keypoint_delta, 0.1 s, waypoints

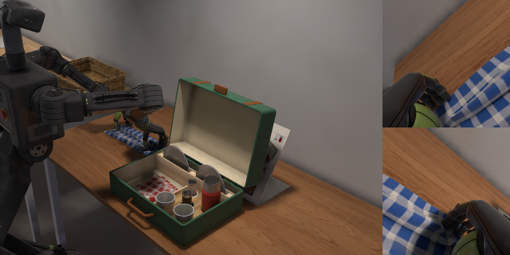R -158 1007 1767, -1 100 0, 75 0 66, 60, tips 15 13 124, 21 88 124, 4 87 124, -13 82 122, -27 84 109. L -314 1001 1943, -1 100 1, -74 0 -67, 54, tips 15 -12 125, 21 -82 126, 4 -81 125, -13 -82 121, -28 -84 109. Base. Camera 1021, 0 46 89, 100 -1 0

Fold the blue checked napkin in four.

R500500499504501506494501497t500506500i501496500m500500501r500499500l500499500 L500500499503500505497500499t500500500i500501499m500500500r500500501l500500500 B500500500
